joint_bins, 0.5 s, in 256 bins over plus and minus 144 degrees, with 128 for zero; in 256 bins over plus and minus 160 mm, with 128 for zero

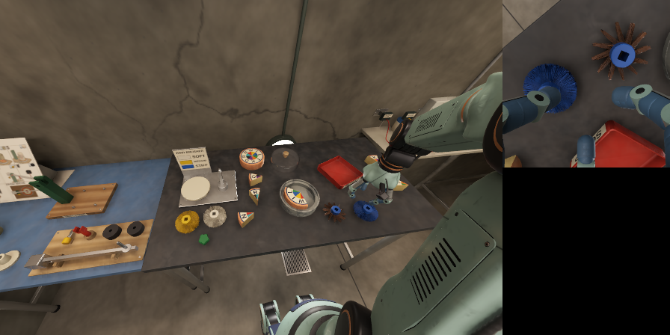R joints 37 9 115 6 49 -66, 321 -244 127, 1 0 -100, 91 42 1, 53, tips 0 -34 147, 30 17 147, -30 17 146. Torso joints 279. Base. Camera 51 199 628, 67 -10 -73, -15 -99 0

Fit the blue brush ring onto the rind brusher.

132 135 126 129 123 128 94 128 128 128 128 128 128 128 128 128 128 128 128 128
